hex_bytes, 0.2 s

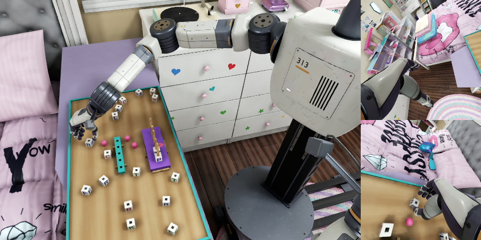R -334 745 634, 0 100 0, -99 0 15, 38, tips 15 20 124, 21 73 126, 4 73 126, -13 73 122, -28 75 109. L 178 453 105, 0 100 0, 77 0 64, 96, tips 15 12 123, 21 -106 124, 4 -106 125, -13 -107 122, -28 -104 102. Base. Camera 1546, 1 72 70, 100 -1 0

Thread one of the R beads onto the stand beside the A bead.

8097ED8AE800800800D6980181A7F88007E28028007E28037FF7EE8027F47ED802800800800800800800000800800800800800800800800800800800800800800800800800800
